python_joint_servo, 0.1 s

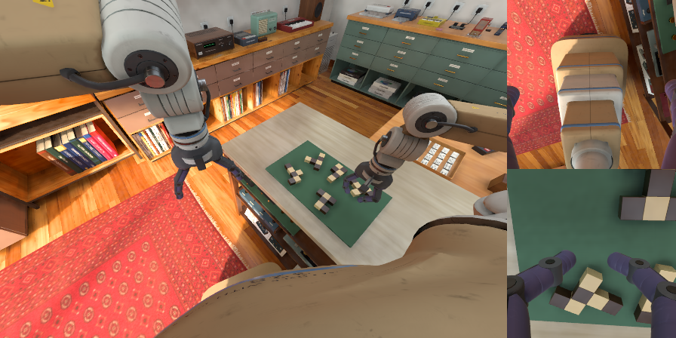R joints 46 84 -54 126 -85 -9 109, 245 -466 71, 0 1 -100, 93 36 0, 28, tips 0 -22 146, 0 22 147. L joints 116 -11 -96 82 -81 26 -86, 347 -26 235, 0 0 -100, 0 -100 0, 126, tips 0 75 146, 0 -74 147. Torso joints 517. Base. Camera 101 -48 582, 58 -21 -79, -36 -93 -1
right.servo_j([0.798, 1.463, -0.943, 2.194, -1.482, -0.164, 1.904])
right.gripper.move(0.028)
right.move_thumb(0.000, -0.022, 0.146)
right.move_index(0.000, 0.022, 0.147)
left.servo_j([2.027, -0.201, -1.682, 1.426, -1.419, 0.445, -1.500])
left.gripper.move(0.126)
left.move_thumb(0.000, 0.075, 0.146)
left.move_index(0.000, -0.074, 0.147)
torso.move(0.517)
base.move(0.000, 0.000, 0.000)

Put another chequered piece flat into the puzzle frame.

right.servo_j([1.117, 1.372, -1.267, 2.213, -1.494, -0.175, 2.017])
right.gripper.move(0.027)
left.servo_j([2.026, -0.201, -1.683, 1.426, -1.420, 0.446, -1.501])
